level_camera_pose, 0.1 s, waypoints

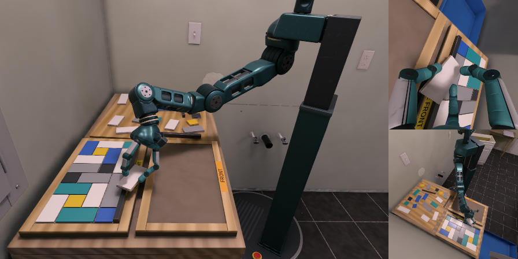R -165 474 562, -35 73 -58, -92 -38 8, 45, tips 0 -35 152, 21 12 149, -29 17 152. Base. Camera 565, 3 49 87, 100 -6 0
R459619390465573442408462508045t500500500i500500500m500500500 B500500500

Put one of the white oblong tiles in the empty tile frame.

R483621373490570429410464478031t500508498m511494497
